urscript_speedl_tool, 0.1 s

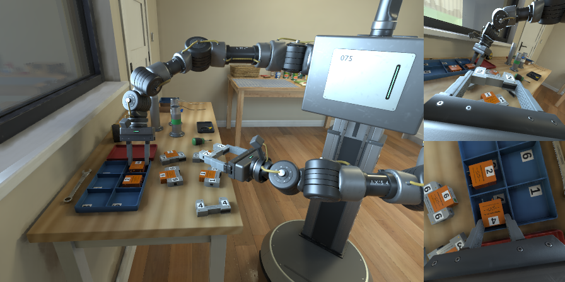R -245 422 707, 3 92 -39, -100 0 -7, 45. L 31 331 607, -76 6 65, 65 1 76, 89. Camera 445, 1 43 90, 100 -3 0

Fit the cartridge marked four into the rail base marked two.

speedl(in_tool([0.055, -0.052, -0.105, 0.11, 0.05, -0.19]), a=5) # right
rq_move(175) # right
speedl(in_tool([0.003, 0.002, 0.004, 0.00, -0.09, -0.03]), a=5) # left
rq_move(71) # left
